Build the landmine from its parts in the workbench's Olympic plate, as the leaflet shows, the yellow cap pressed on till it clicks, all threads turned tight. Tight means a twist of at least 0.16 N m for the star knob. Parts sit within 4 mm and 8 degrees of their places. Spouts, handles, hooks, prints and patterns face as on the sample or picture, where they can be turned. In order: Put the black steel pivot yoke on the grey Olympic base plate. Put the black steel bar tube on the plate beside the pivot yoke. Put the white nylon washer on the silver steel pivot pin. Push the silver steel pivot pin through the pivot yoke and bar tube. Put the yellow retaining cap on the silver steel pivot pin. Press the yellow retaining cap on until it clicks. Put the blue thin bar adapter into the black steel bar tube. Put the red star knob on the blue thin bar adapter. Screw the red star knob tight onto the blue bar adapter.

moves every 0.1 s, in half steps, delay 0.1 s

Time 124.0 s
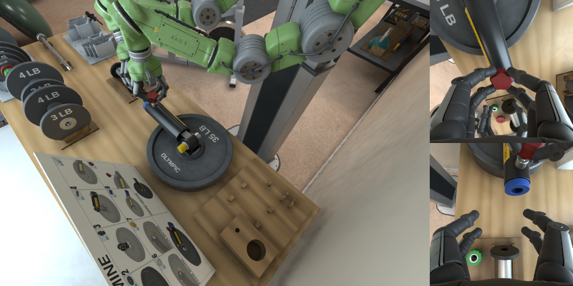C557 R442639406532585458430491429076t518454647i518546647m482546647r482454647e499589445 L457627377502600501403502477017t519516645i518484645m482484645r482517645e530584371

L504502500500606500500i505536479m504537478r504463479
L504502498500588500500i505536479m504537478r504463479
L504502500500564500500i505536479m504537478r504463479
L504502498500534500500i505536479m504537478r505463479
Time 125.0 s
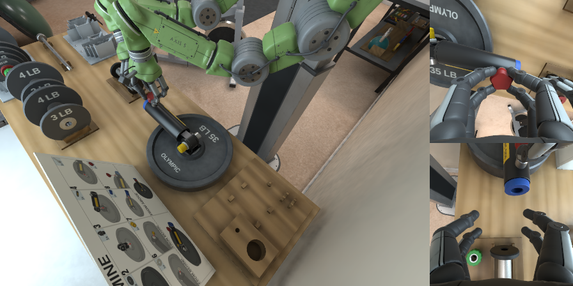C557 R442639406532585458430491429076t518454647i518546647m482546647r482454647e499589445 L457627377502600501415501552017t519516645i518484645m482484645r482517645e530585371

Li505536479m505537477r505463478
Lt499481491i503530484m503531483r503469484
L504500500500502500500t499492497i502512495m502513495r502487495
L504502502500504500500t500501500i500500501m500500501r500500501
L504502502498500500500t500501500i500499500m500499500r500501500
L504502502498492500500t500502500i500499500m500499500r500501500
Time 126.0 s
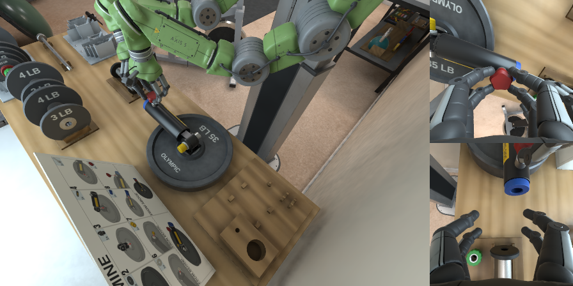C557 R442639406532585458430491429076t518454647i518546647m482546647r482454647e499589445 L457627377502600501406501533028t519522645i518478646m482478646r482522645e530585371

L504498500498388500500t500504501i500494501m500495501r500505501
L502498500498386500500i500499501r500501501
L502498500498386498500i500501500
L502498500498386498500m500501500r500499500
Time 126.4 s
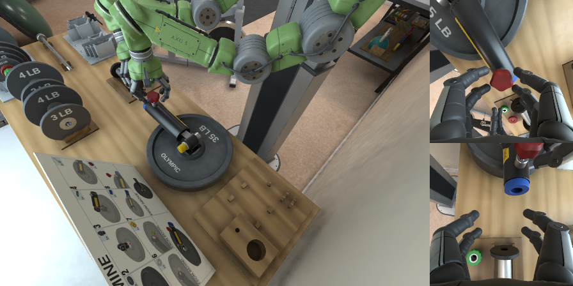C557 R442639406532585458430491429076t518454647i518546647m482546647r482454647e499589445 L457627378502600500410502457040t518528646i518471647m482472647r482528647e531582371

L504498500498386500500
L504498500498386500500e502494500
L504500500498386500500
L502498500498384500500
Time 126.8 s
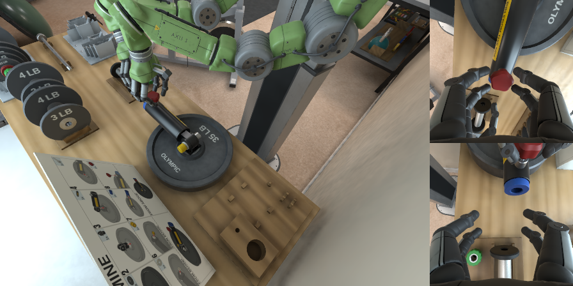C557 R442639406532585458430491429076t518454647i518546647m482546647r482454647e499589445 L457627378502600500468501405039t518528646i518473646m482472647r482527647e531580371

L502498500498384498500
L502498500498386498500
L502498498498386500500
L504500500496386500500
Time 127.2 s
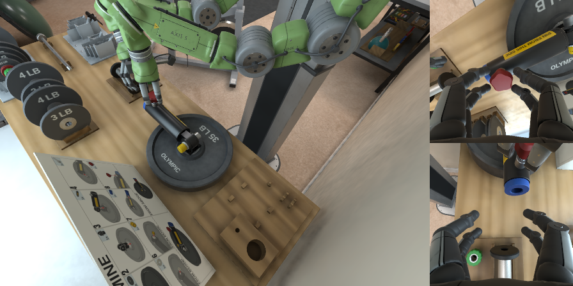C557 R442639406532585458430491429076t518454647i518546647m482546647r482454647e499589445 L457627378503600500547499411039t518528646i518473646m482472647r482527647e532576371

L504500500498386500500e500490500
L502498500498386500500
L502498500498384500500
L504498500498386500500
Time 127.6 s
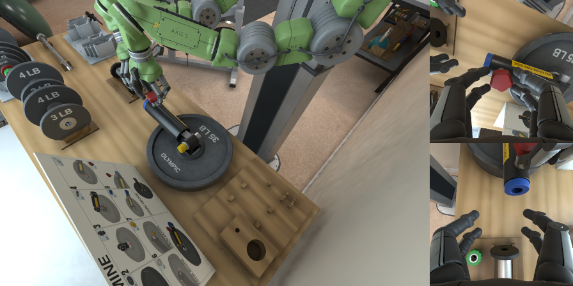C557 R442639406532585458430491429076t518454647i518546647m482546647r482454647e499589445 L457627378503600501596498473039t518528646i518473646m482472647r482527647e532573371

L504498500498386500500
L504498500498386500500
L504500500498386500500e498488500
L502498500498386500500
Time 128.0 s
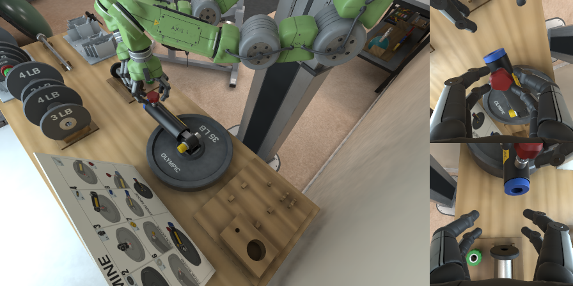C557 R442639406532585458430491429076t518454647i518546647m482546647r482454647e499589445 L457627378502600501586498550039t518528646i518473646m482472647r482527647e533570371

L502498498498386500500
L502498498498386498500
L504500500498384498500e498486500
L502498500496388500500t500498500i500502500m500502500r500498500
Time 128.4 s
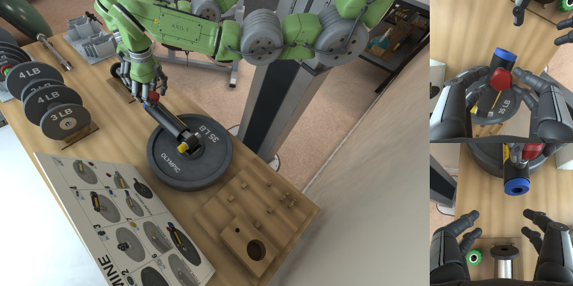C557 R442639406532585458430491429076t518454647i518546647m482546647r482454647e499589445 L457627377502600501523498597039t518528646i518473646m482472647r482527647e533566371

L504498500496406500500t500495500i500505500m500505500r500495500
L504498500498430500500m500505500
L504498500500456500500t500496500i500505500m500505500r500495500
L502498500500478500500t500496500i500505500m500505500r500495500
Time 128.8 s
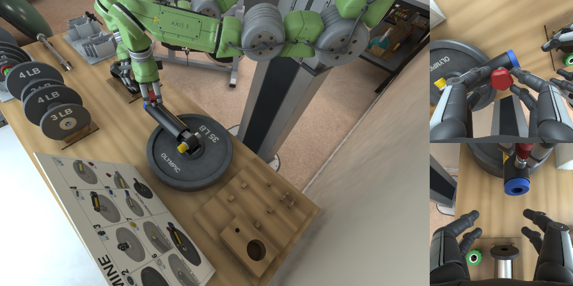C557 R442639406532585458430491429076t518454647i518546647m482546647r482454647e499589445 L457627378502600501464500593030t518523646i518477646m482477647r482523647e533564371

L502498500500496500500t500496500i500505500m500505500r500495500
L502498500500506500500t500501500i500499500m500505500r500495500
L502498500500526502500t500501500i500499500m500500499r500495500
L502500500502546502500t500495499i500507498m500506498r500494498
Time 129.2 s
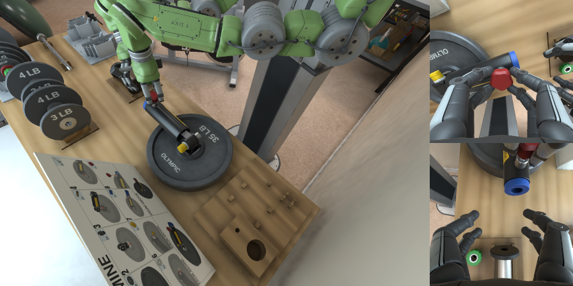C557 R442639406532585458430491429076t518454647i518546647m482546647r482454647e499589445 L457627377502600501462500592028t518522647i518478647m482480647r482518647e533564371

L504500500502576500500t500485495i500522492m500520492r500482492
Re498498500 L502498500502598500500t500478491i500532486m500530486r500472486e496520500
L502498500502612502500t500478490i500533484m500530485r500471484
L502496502504614502500t500476489i500535482m500532483r500469483
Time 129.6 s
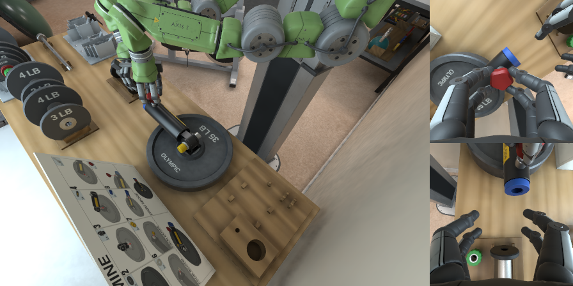C557 R442639406532585458430491429076t518454647i518546647m482546647r482454647e499589445 L457627377502600501517499599022t519518646i518480646m482484646r482514646e533568371

L502496502502614500500t499474487i500539479m500535480r500466480
L500496502502616500500t499473486i500540477m500536479r500465478
L500496504504616500500m500535479
L500496502504616502500
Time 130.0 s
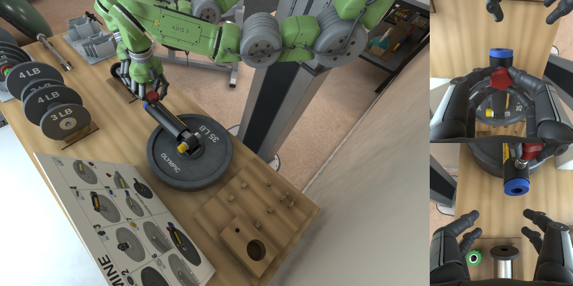C557 R442639406532585458430491429076t518454647i518546647m482546647r482454647e499589445 L457628377502600500583498555021t519518646i518481646m482485645r482514645e533571371

L500496502504614502500
L502496502502614500500
L502496502502614500500
L502496502502616500500
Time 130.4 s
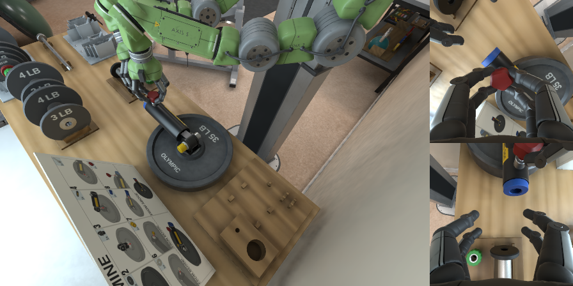C557 R442639406532585458430491429076t518454647i518546647m482546647r482454647e499589445 L457628377502600500598498479021t519518646i518481646m482486645r482514645e532573371

L502496500504616500500
L504494500502614500500
L504494500502614500500
L504496500502614500500
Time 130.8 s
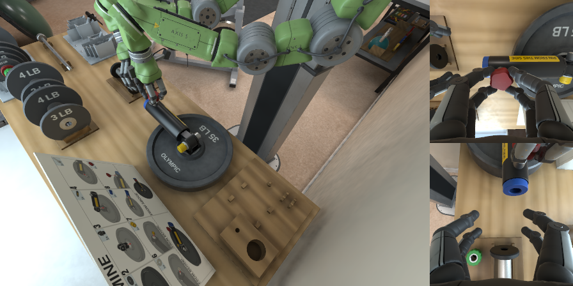C557 R442639406532585458430491429076t518454647i518546647m482546647r482454647e499589445 L457628378502600500552499415021t519518646i518481646m482486645r482514645e532576371

L504496498502614500500
L506496498502616500500
L506496498502616500500
L504496498502616500500
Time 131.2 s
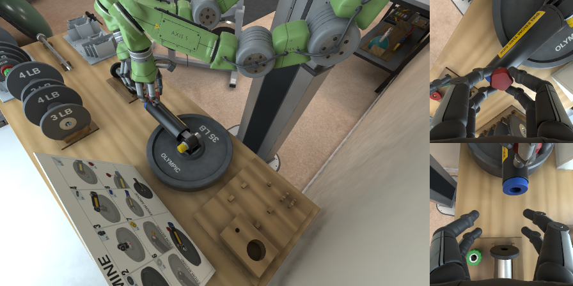C557 R442639406532585458430491429076t518454647i518546647m482546647r482454647e499589445 L457628378502600500474501403021t519518646i518481646m482486645r482514645e532579371

L504496496502614500500
L504496496502614500500
L506496496502614500500
L506494496502616500500
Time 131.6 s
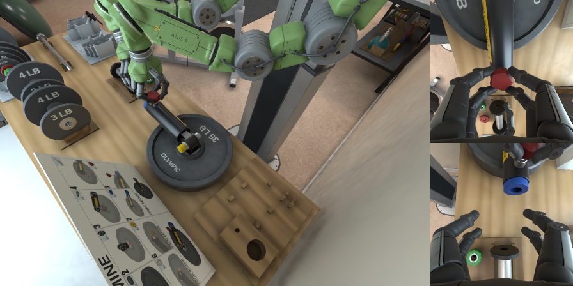C557 R442639406532585458430491429076t518454647i518546647m482546647r482454647e499589445 L457628378502600501413502452021t519518646i518481646m482486645r482514645e531581371

L506494496502616502500i501540477m501534480r501465480
L504494496502612502500
L504496498500594500500
L504494498500570500500
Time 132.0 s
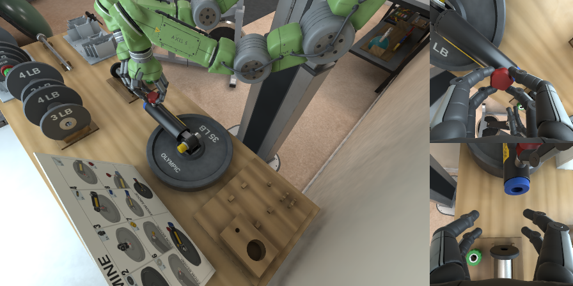C557 R442639406532585458430491429076t518454647i518546647m482546647r482454647e499589445 L457628378502600501404501528021t519518646i518481646m482486645r482514645e531583371

L504494498500540500500
hold
L504494498500502500500
hold
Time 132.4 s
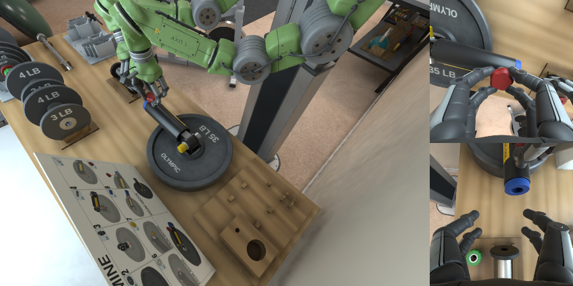C557 R442639406532585458430491429076t518454647i518546647m482546647r482454647e499589445 L457628378502600501414501551021t519518646i518481646m482486645r482514645e531584371

L504494498500500500500t499478489i501533483m501528485r501471485
L504494498500502500500t500491497i500514496m500511496r500488496
L504492498500504500500t500501500i500500501m500500501r500500501
L504492498500500500500t500501500i500499500m500499500r500501500
L504492498500490500500t500501499i500499499m500499499r500501499
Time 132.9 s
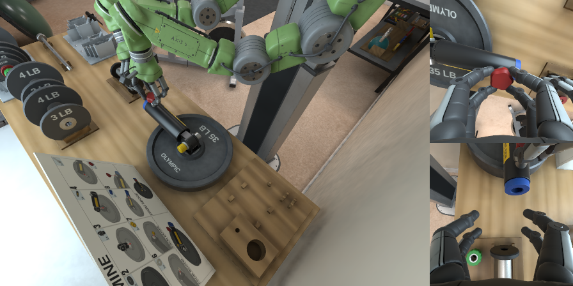C557 R442639406532585458430491429076t518454647i518546647m482546647r482454647e499589445 L457627378502600501415501553025t520521646i518479647m482484646r482517647e531584371

L502494498498474500500t500501500i500498499m500499499r500501499
L502494500498456500500t499503499i500495499m500495499r500505499
L504498500498428500500t499507500i500493500m500490500r500510500
L504500500498402498500i500495500m500490500r500510500
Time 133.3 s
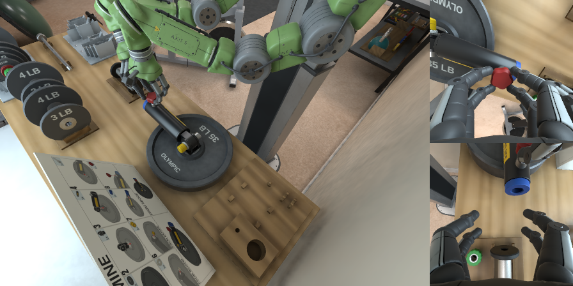C557 R442639406532585458430491429076t518454647i518546647m482546647r482454647e499589445 L457626377501600500405501532032t519524646i518476646m482480646r482520646e531582371

L502500500498388498500t500503501i500498501m500494501r500506501
L502498500498386500500t500500501
L504500500498386500500t500499500
L504498500498386500500r500499500
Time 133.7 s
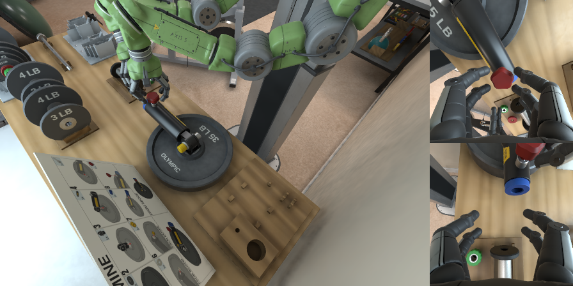C557 R442639406532585458430491429076t518454647i518546647m482546647r482454647e499589445 L457627377502600500410502457040t519528647i518472647m482472646r482528647e531579371

L504498500498386500500
L502498500498386500500
L502500500498386498500e498490500
L502498500498386498500
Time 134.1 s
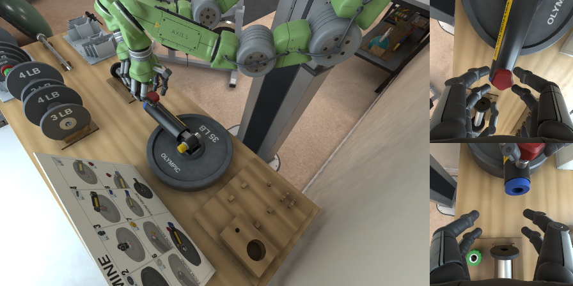C557 R442639406532585458430491429076t518454647i518546647m482546647r482454647e499589445 L457627378502600500469501405039t519528646i518472647m482472647r482528647e532576371

L504498500498386500500
L504498500498384500500
L504500500498384500500
L502498498498386500500
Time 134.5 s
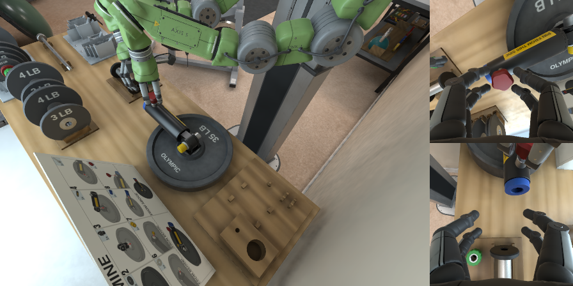C557 R442639406532585458430491429076t518454647i518546647m482546647r482454647e499589445 L457627378502600501547499412039t519528646i518472647m482472647r482527647e532573371

L502498500498386500500
L502498500498386498500
L502498500498386498500e498486500
L502498500498386500500
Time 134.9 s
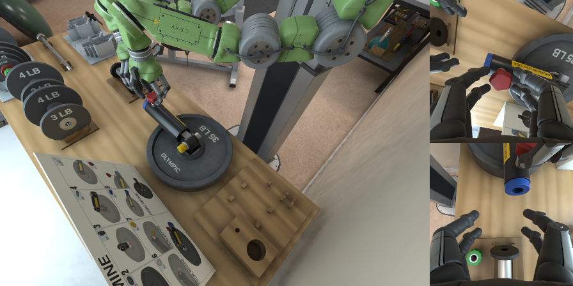C557 R442639406532585458430491429076t518454647i518546647m482546647r482454647e499589445 L457627378503600501596497473039t519528646i518472647m482472647r482527647e532569371

L504498500496386500500
L504498500496384500500
L504498500498386500500
L504498500498386500500
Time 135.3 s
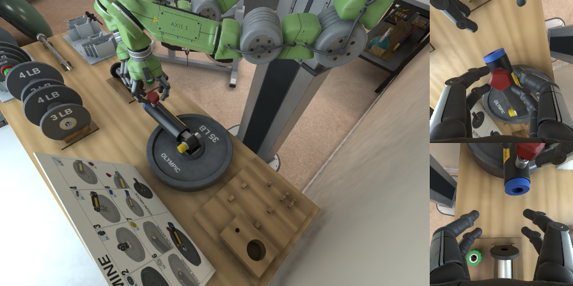C557 R442639406532585458430491429076t518454647i518546647m482546647r482454647e499589445 L457627378502600500586498551039t519528646i518472647m482472647r482527647e533565371

L502498498498386500500e500488498
L502498500498386500500
L502500500498386500500
L504498500498388500500t500498500i500503499m500502500r500498500
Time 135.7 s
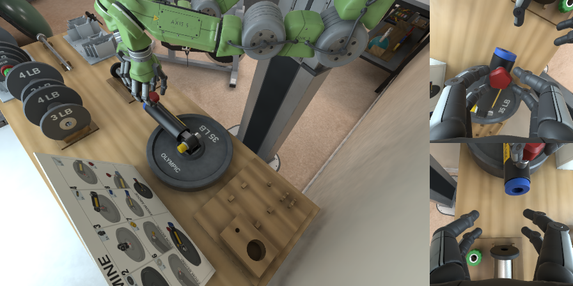C557 R442639406532585458430491429076t518454647i518546647m482546647r482454647e499589445 L457627377502600501523499597039t519528646i518472647m482472647r482527647e533562371

L504498500498406500500t500495500i500506499m500505500r500495500
L504498500498428500500i500506500r500495500
L502498500498456500500t500496500i500505500m500505500r500495500
L502498500500478500500t500496500i500505500m500505500r500495500
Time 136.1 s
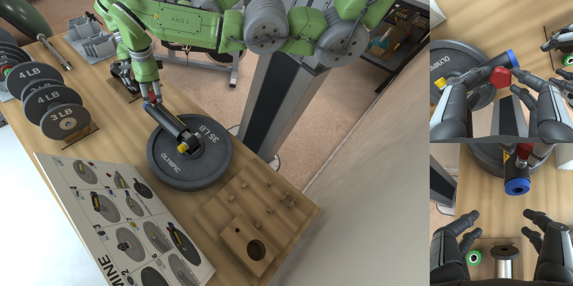C557 R442639406532585458430491429076t518454647i518546647m482546647r482454647e499589445 L457627378502600501463500593030t519523646i518477647m482476647r482523647e533560371

L502498500500496500500t500496500i500505500m500505500r500495500
L504500500500508500500t500496500i500505500m500505500r500495500
L504500500500526500500t499500500i500501500m500501500r500498500
L504500500502546500500t500490496i500515494m500515494r500484494
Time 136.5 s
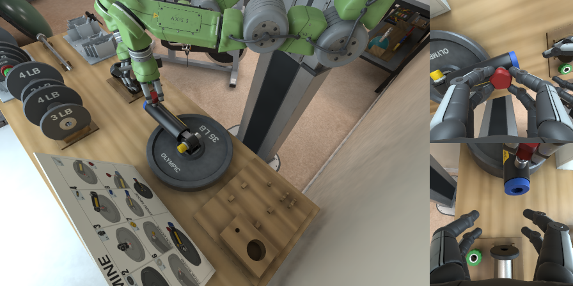C557 R442639406532585458430491429076t518454647i518546647m482546647r482454647e499589445 L457627378502600501462500592023t519520647i518481647m482480647r482520647e533560371

Re498498500 L502500500502574500500t500480491i500530485m500529486r500470485e498518498
L502498500502598502500t500472485i500540476m500539477r500460475
L502496500502612502500t499473486i500538477r500462477
L502496500502614502500t499474487m500537479
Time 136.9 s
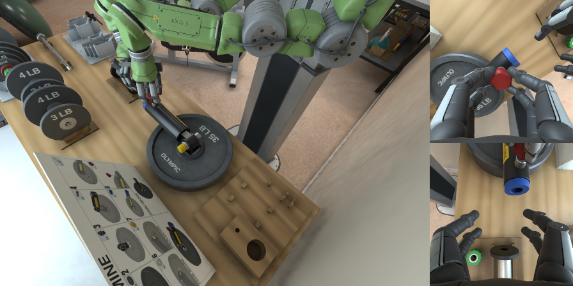C557 R442639406532585458430491429076t518454647i518546647m482546647r482454647e499589445 L457627377502600501516499599018t519517645i518483646m482483645r482517646e533563371

L502496500502616500500
L502496500504616500500
L502496500504614500500
L504496500504614502500
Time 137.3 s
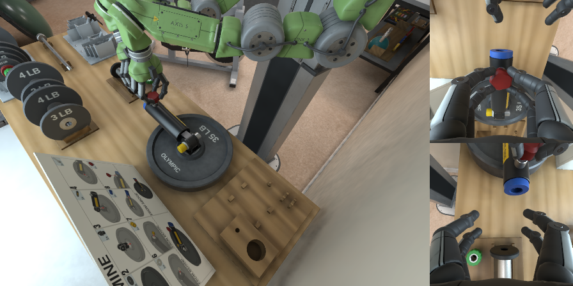C557 R442639406532585458430491429076t518454647i518546647m482546647r482454647e499589445 L457627377503600501583498556018t519517645i518483646m482483645r482517646e533566371

L504496500504614502500
L504496500504616502500
L504496500502616500500
L504496500502616500500
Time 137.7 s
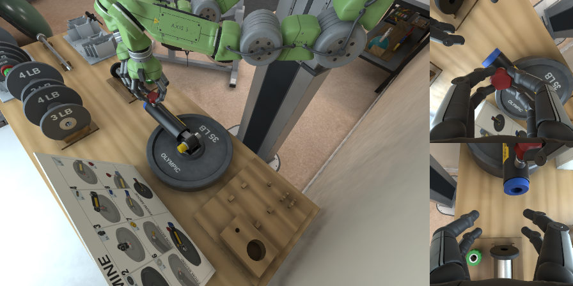C557 R442639406532585458430491429076t518454647i518546647m482546647r482454647e499589445 L457627377502600500598498479018t519517645i518483646m482483645r482517646e533569371

L504496500504614500500
L502494500504614500500
L502494500502614500500
L504494500502614500500
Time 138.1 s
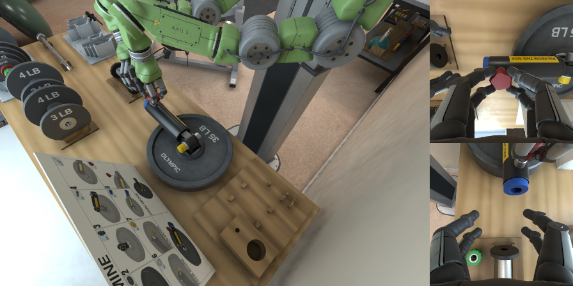C557 R442639406532585458430491429076t518454647i518546647m482546647r482454647e499589445 L457627377502600500552499415018t519517645i518483646m482483645r482517646e533572371

L504494500504614500500
L502494500504616500500
L502494500502616500500
L502494500502614500500
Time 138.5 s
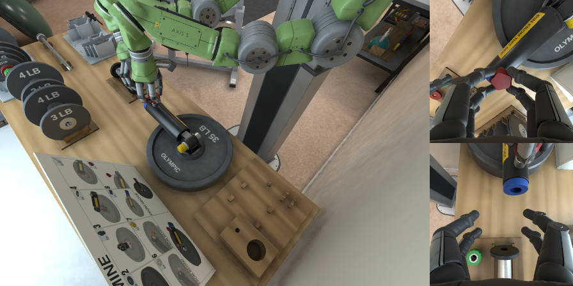C557 R442639406532585458430491429076t518454647i518546647m482546647r482454647e499589445 L457627377502600501475501403018t519517645i518483646m482483645r482517645e532575371

L504494500502614500500
L504494500502616500500
L502494500500616500500
L502494500500616500500
